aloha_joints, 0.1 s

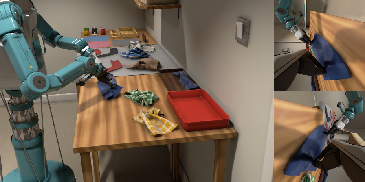R joints 21 32 -41 110 33 -45 -55, 483 -103 57, 68 -5 -73, 7 100 -1, 0, tips 13 38 125, 17 51 126, 7 45 63. L joints 30 40 -56 113 20 -42 -30, 474 107 59, 67 11 -74, -15 99 1, 0, tips 15 -42 126, 17 -56 126, 6 -45 63. Torso joints 342. Base. Camera 338 -1583 603, 17 92 -37, 98 -19 -3
[0.524, 0.696, -0.982, 1.977, 0.353, -0.734, -0.518, 0.00, 0.015, -0.042, 0.126, 0.017, -0.056, 0.126, 0.006, -0.045, 0.063, 0.367, 0.554, -0.709, 1.919, 0.571, -0.790, -0.964, 0.00, 0.013, 0.038, 0.125, 0.017, 0.051, 0.126, 0.007, 0.045, 0.063, 0.342, 0.000, 0.000, 0.000]

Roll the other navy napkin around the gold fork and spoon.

[0.414, 0.671, -0.937, 2.019, 0.136, -0.722, -0.475, 0.00, 0.017, -0.067, 0.116, 0.020, -0.032, 0.116, 0.006, -0.045, 0.063, 0.268, 0.532, -0.680, 1.968, 0.391, -0.726, -0.934, 0.00, 0.017, 0.060, 0.117, 0.021, 0.029, 0.116, 0.007, 0.045, 0.063, 0.342, 0.000, 0.000, 0.000]
